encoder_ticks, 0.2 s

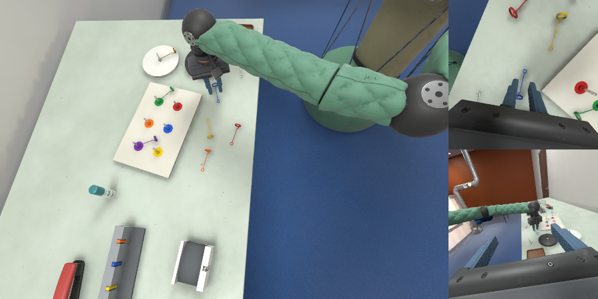R joints 5 30 31 142 -85 72 -19, 526 -329 301, 60 80 -7, 80 -60 1, 110. L joints 80 21 -86 85 -107 97 134, 853 1 38, 6 18 -98, 94 -34 0, 22. Torso joints 595. Camera 978 432 692, -7 -34 -94, -86 50 -12
2100,2393,2399,3667,1081,2864,1836,110,2963,2285,1065,3020,830,3149,3575,22,595

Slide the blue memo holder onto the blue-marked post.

2100,2393,2399,3668,1080,2864,1836,110,2960,2287,1067,3020,830,3145,3574,13,595
